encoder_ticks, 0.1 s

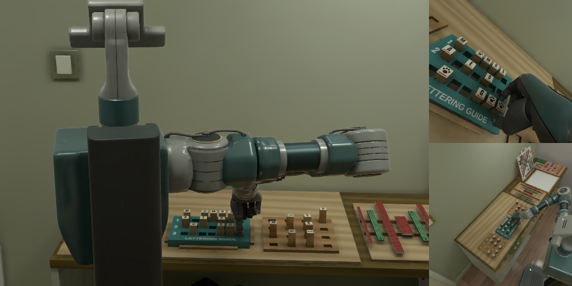R joints 92 88 -117 132 -146 58 -103, 416 -316 49, 0 -1 -100, 97 -24 0, 13, tips 15 28 124, 15 67 125, 6 43 71, -10 41 65, -22 40 58. Torso joints 662. Base. Camera -1240 45 830, 94 -17 -31, -17 -98 0
3090,3053,717,3546,385,2706,879,13,15,28,124,15,67,125,6,43,71,-10,41,65,-22,40,58,662,0,0,2048

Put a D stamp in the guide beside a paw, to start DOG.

3107,3066,740,3559,426,2727,847,12,15,27,124,15,66,125,7,43,73,-10,41,66,-21,40,59,662,0,0,2048
